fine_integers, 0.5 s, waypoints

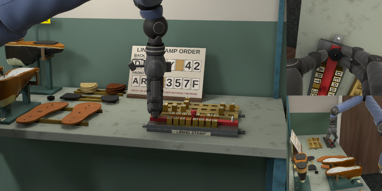R 387 -710 863, 0 0 -100, 100 7 0, 29, tips 0 -26 176, 15 25 178, -15 25 178. Base. Camera -1084 -784 1294, 96 7 -25, 7 -100 -1
38664,-71046,86272,-21441,-22923,-12,2875,0,-2626,17628,1517,2486,17781,-1517,2512,17828,0,0,0

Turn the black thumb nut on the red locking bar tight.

38827,-71290,86373,-8715,-30152,-91,2799,0,-2563,17623,1517,2470,17773,-1517,2523,17823,-1,2,-2
